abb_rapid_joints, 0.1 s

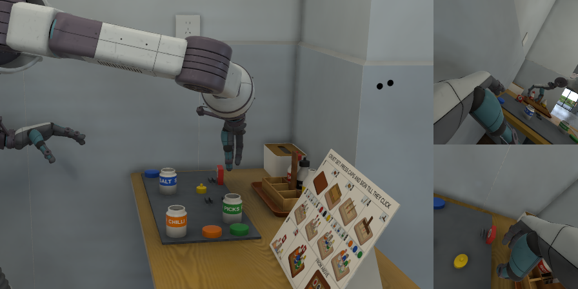R joints 91 56 -99 93 72 -34 13, 748 -273 109, 0 -1 -100, 84 54 0, 50, tips 21 23 153, 33 93 155, 9 93 154. L joints -27 30 -5 134 82 -10 -1, 372 115 138, 35 -85 -38, -92 -25 -29, 119, tips 21 14 152, 30 -130 154, 6 -130 154. Torso joints 531. Base. Camera -662 -1641 672, 68 69 -25, 72 -70 2
T_ROB_R: MoveAbsJ [91.2,56.0,-99.1,93.5,72.0,-33.7,12.8], vmax, fine, tool0;
T_ROB_R: g_MoveTo 49.8;
T_ROB_R: Set_thumb [21.3,22.8,153.2];
T_ROB_R: Set_index [33.5,92.6,154.8];
T_ROB_R: Set_middle [9.0,93.4,154.4];
T_ROB_L: MoveAbsJ [-26.8,30.2,-4.8,133.8,81.6,-9.7,-1.5], vmax, fine, tool0;
T_ROB_L: g_MoveTo 119.0;
T_ROB_L: Set_thumb [21.4,13.6,151.9];
T_ROB_L: Set_index [29.9,-129.7,153.6];
T_ROB_L: Set_middle [5.8,-130.2,154.5];
Set_torso [531.4];
Set_base [0.0,0.0,0.0];

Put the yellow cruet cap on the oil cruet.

T_ROB_R: MoveAbsJ [87.7,57.2,-98.0,101.4,57.7,-36.0,29.1], vmax, fine, tool0;
T_ROB_R: g_MoveTo 49.9;
T_ROB_R: Set_thumb [21.5,22.1,153.2];
T_ROB_R: Set_index [33.3,92.5,154.8];
T_ROB_R: Set_middle [8.9,94.0,154.6];
T_ROB_L: MoveAbsJ [-26.9,30.2,-4.8,133.8,81.5,-9.7,-1.5], vmax, fine, tool0;
T_ROB_L: Set_index [29.9,-129.6,153.6];
T_ROB_L: Set_middle [5.8,-130.1,154.5];
Set_base [-0.1,-0.1,0.0];
